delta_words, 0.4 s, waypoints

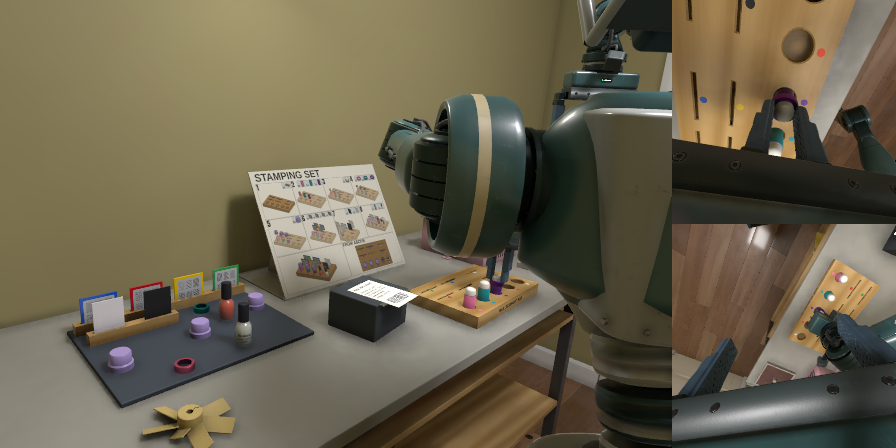R 465 35 854, 0 100 0, -100 0 9, 110. L 381 344 980, 0 100 0, 71 0 -70, 22. Base. Camera 414, 1 24 97, 100 -5 0

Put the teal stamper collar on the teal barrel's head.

R away 1 L left 36 up 32 near 13 ccw 1 open 25
